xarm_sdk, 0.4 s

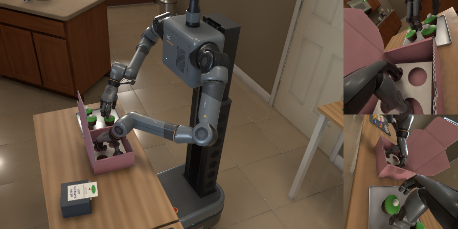R 398 -187 82, 10 -7 -99, 76 65 3, 68, tips 17 4 124, 27 89 125, 6 89 124, -13 40 67. L 494 37 31, -1 2 -100, -59 81 2, 84, tips 17 4 124, 28 -97 125, 6 -96 124, -13 -40 66. Base. Camera 850 1164 1129, -42 -68 -60, -87 49 5
right.set_servo_cartesian([398.3, -186.6, 82.2, 178.3, 6.7, 130.7])
right.set_gripper_position(605)
right.move_thumb(17.0, 4.2, 123.9)
right.move_index(27.4, 88.9, 124.8)
right.move_middle(5.6, 89.3, 124.5)
right.move_ring(-13.1, 40.2, 66.7)
left.set_servo_cartesian([494.4, 36.7, 31.2, 178.7, 0.5, -144.0])
left.set_gripper_position(740)
left.move_thumb(16.5, 3.5, 124.0)
left.move_index(28.1, -96.8, 124.9)
left.move_middle(5.6, -96.3, 124.4)
left.move_ring(-13.1, -40.3, 66.1)
base.move(0.0, 0.0, 0.0)

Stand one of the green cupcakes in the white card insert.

right.set_servo_cartesian([398.2, -186.5, 82.3, 178.3, 6.8, 130.7])
right.set_gripper_position(612)
right.move_thumb(17.0, 3.9, 123.9)
right.move_index(27.2, 88.9, 124.8)
right.move_middle(5.6, 90.0, 124.4)
right.move_ring(-13.1, 40.2, 67.3)
left.set_servo_cartesian([488.9, 42.6, 111.1, 180.1, 0.9, -143.2])
left.set_gripper_position(739)
left.move_thumb(16.7, 3.4, 124.0)
left.move_index(28.4, -97.1, 124.8)
left.move_middle(5.6, -95.8, 124.7)
left.move_ring(-13.2, -40.3, 66.2)
